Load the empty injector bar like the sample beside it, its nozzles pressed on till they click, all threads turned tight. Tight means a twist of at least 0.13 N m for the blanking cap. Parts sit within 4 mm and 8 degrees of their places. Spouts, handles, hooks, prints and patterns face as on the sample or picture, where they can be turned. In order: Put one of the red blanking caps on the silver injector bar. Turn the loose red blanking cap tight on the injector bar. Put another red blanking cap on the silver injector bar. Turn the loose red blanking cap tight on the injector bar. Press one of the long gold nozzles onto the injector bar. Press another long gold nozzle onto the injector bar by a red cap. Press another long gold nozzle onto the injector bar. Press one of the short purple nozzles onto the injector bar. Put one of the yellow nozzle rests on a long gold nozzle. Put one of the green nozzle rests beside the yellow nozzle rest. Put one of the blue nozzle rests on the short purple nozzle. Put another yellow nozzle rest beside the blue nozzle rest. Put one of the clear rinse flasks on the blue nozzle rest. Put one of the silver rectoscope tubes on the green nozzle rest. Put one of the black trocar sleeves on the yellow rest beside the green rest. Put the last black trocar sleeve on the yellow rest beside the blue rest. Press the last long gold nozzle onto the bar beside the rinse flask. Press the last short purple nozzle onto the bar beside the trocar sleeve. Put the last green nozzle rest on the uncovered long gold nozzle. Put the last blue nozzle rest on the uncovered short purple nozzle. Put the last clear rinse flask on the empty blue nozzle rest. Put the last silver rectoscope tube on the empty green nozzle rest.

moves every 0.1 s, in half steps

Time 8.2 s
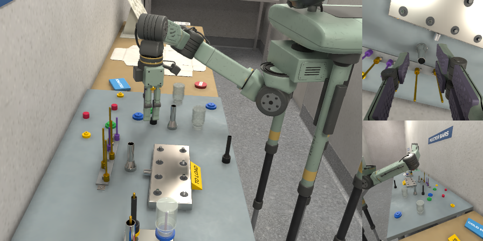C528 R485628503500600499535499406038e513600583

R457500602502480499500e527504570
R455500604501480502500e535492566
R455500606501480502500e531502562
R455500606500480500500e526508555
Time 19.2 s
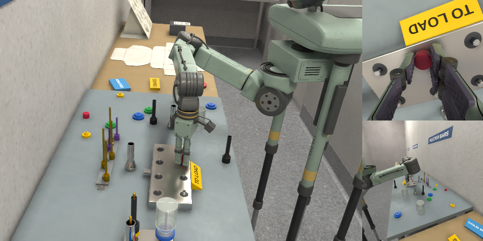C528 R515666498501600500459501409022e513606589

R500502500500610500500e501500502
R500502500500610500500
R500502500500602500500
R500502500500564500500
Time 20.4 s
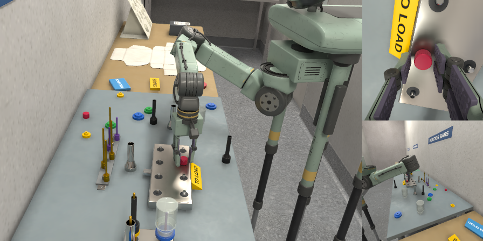C528 R515666498501600500403500474033e515602589

R500500500500456500500
R500500500500418500500
R500500500500398500500e485538496
R500500500500392500500
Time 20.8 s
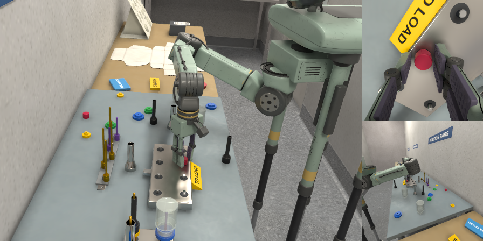C528 R515666499501600500428501430033e513608589

R498500501500394500500
R498502501500394500500e489534496
R499502498500394500500
R502500499500394500500
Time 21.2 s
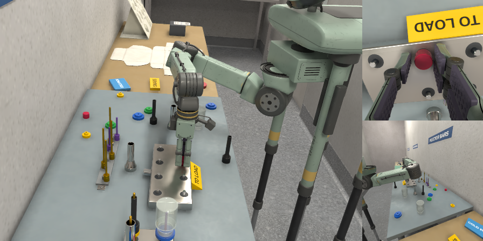C528 R515666499501600500498500400033e510616588

R500500500500394500500e491532494
R498500501500392500500e498506497
R500500500500394500500e502490499
R500500500498394501500
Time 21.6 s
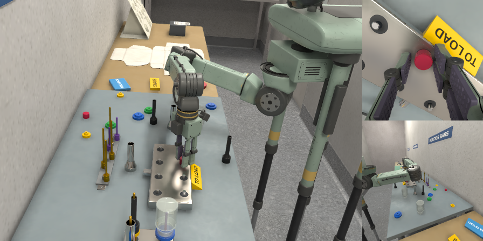C528 R515666499501600501569500428033e509619587

R500500500498392501500e500504500
R499500498500394500500e502490499
R500500500501394502500
R500500500500396500500e500498497
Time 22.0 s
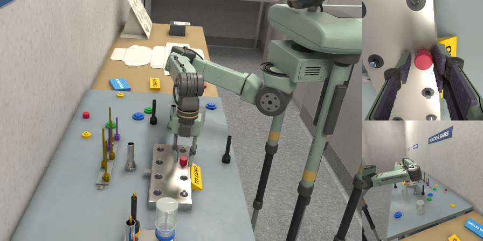C528 R515666498500600500600500499033e509620587

R500500500500394500500e503490500
R500500500500392500500e499504498
R502500499500392500500e499504498
R499500498500392500500e501494502
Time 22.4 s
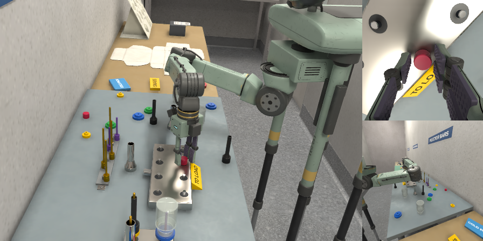C528 R515666498500600500571500570033e509620587

R500500500500396500500
R500500500500394500500e500500500
R500502500500392500500e502492503
R500500500500394500500e499504498
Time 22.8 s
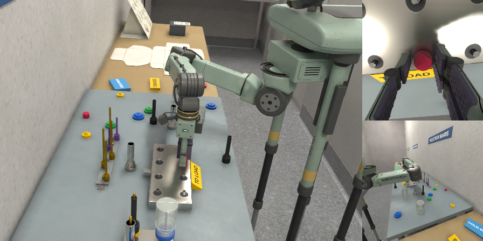C528 R515666498500600500501500600033e509619587

R502500499500392500500e500502503
R500500500500394500500e501496502
R501500502500394500500e500506503
R500500500500394500500
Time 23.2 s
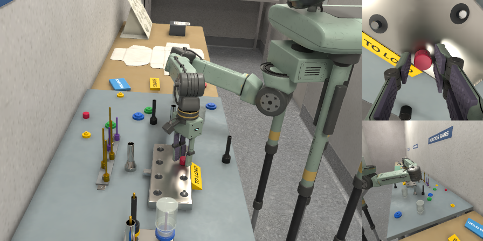C528 R515666498500600500430500571033e509620587

R500500500500394500500e493530498
R500500500500400500500
R501500502500436500500
R500500500500476500500
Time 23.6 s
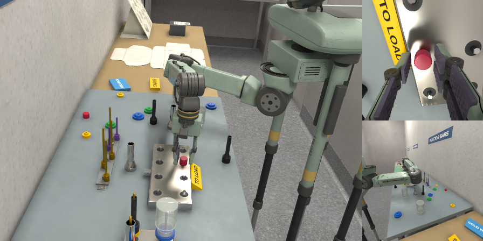C528 R515666498500600500401500513033e507626586

R500500500
R500500500500502500467
hold
hold
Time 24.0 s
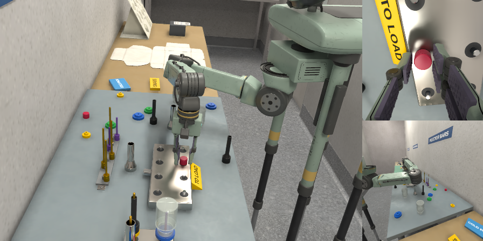C528 R515666498500600500401500512026e507626586

hold
hold
hold
hold
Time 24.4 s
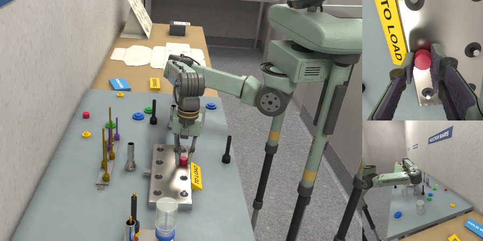C528 R515666498500600500401500512022e507626586

hold
hold
hold
R500500500500542500500e504482505
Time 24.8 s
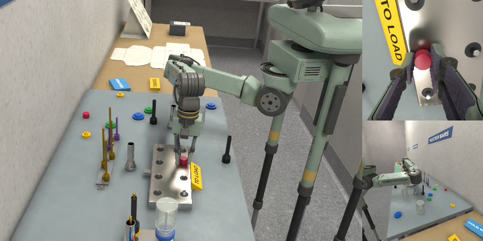C528 R515666498500600500401500515022e507626586

R500500500500586500500
R500500500500606500500e508466507
R500500500500606500500
R500500500500608500500e509464506
